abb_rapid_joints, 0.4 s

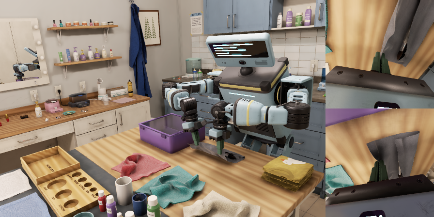R joints 121 28 -93 101 -85 74 -18, 496 -48 68, -1 25 -97, -100 -1 1, 2. L joints 119 29 -89 102 89 -90 -17, 498 105 69, 1 0 -100, -100 -1 -1, 2. Torso joints 368. Base. Camera 1397 818 619, -60 -75 -27, -77 64 -7
T_ROB_R: MoveAbsJ [120.9,28.4,-93.1,101.2,-84.7,73.6,-18.3], vmax, fine, tool0;
T_ROB_R: g_MoveTo 1.7;
T_ROB_L: MoveAbsJ [118.9,29.4,-89.2,101.8,88.9,-90.2,-17.1], vmax, fine, tool0;
T_ROB_L: g_MoveTo 1.8;
Set_torso [368.3];
Set_base [0.0,0.0,0.0];

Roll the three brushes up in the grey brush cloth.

T_ROB_R: MoveAbsJ [123.0,30.1,-91.8,107.1,-83.6,75.0,-13.9], vmax, fine, tool0;
T_ROB_R: g_MoveTo 0.6;
T_ROB_L: MoveAbsJ [121.4,30.8,-88.3,107.5,91.6,-91.7,-12.9], vmax, fine, tool0;
T_ROB_L: g_MoveTo 0.0;
Set_torso [366.6];
Set_base [0.0,-0.2,0.0];
